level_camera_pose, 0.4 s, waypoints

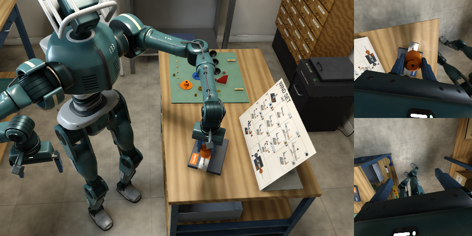R -406 882 561, 0 100 -1, -98 -1 -19, 110. L 146 957 715, 0 100 -1, -95 1 30, 41. Base. Camera 1182, 3 74 67, 100 -4 0
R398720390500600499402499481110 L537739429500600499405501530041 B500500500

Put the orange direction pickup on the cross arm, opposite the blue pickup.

L537744429500600499405501530032
